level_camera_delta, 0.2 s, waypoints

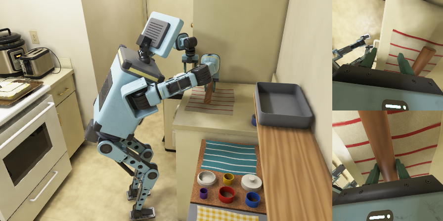R 263 791 1616, 0 100 -1, 97 0 -22, 43. L 145 725 1784, 0 100 0, 97 0 -23, 58. Base. Camera 867, -2 50 86, 100 4 0

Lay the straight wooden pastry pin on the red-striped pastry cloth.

R498534502500501500490 L500500500 B500500500
